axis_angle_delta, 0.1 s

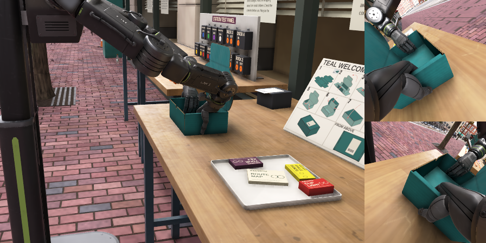R 510 -116 815, -14 -11 -98, -18 98 -8, 4, tips 13 30 104, 17 47 104, 3 46 103, -10 44 101, -22 46 91. L 512 123 823, -16 0 -99, -4 100 1, 5, tips 13 -31 104, 18 -48 105, 3 -49 105, -11 -50 102, -23 -49 92. Base. Camera 122 -1349 1236, 24 93 -29, 97 -25 1

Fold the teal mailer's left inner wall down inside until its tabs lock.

right position: 0.1 -0.5 -0.4; rotation: 0.05 0.90 -0.43 1.0; gripper: 0.0; thumb: 0.0 1.9 -0.8; index: 0.0 -1.1 -0.5; middle: 0.0 -0.3 -0.1; ring: 0.0 -0.2 -0.1; little: 0.0 0.0 0.0
left position: 0.1 -0.3 -0.2; rotation: -0.14 0.90 0.42 0.5; gripper: 0.0; thumb: 0.1 -1.6 -0.6; index: -0.1 0.8 -0.3; middle: 0.0 0.4 -0.1; ring: 0.0 0.2 -0.1; little: 0.0 0.1 0.0
base: 3.4 -3.8 0.0
